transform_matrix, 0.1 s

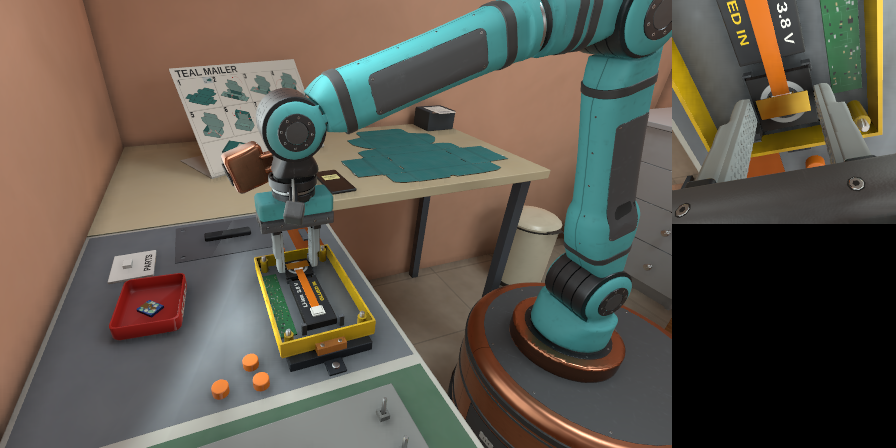R 632 422 43, -1 0 -100, 78 63 -1, 44. Base. Camera 415 875 395, 28 -83 -49, -94 -33 2
matrix: -0.628 0.778 -0.008 0.632 0.778 0.628 -0.002 0.422 0.004 -0.008 -1.000 0.043; gripper: 0.044
base: 0.000 0.000 0.000

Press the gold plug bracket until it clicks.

matrix: -0.627 0.779 -0.006 0.632 0.779 0.627 0.000 0.422 0.004 -0.005 -1.000 0.050
